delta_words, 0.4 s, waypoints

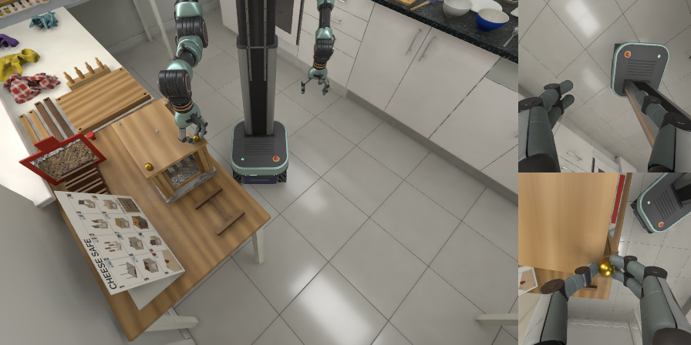R -236 694 557, 0 100 0, 61 0 79, 14, tips 0 -16 144, 12 15 146, -12 16 146. L 264 905 1020, 0 100 0, -100 0 0, 90, tips 0 54 145, 12 -53 147, -12 -53 147. Base. Camera 1734, -2 86 51, 100 2 0

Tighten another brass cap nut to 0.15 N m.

R left 1 up 1 away 1 cw 51 close 14t500519491i500485494m500484494 L right 0 tipaway 0 open 1t500500501i500500500m500500500
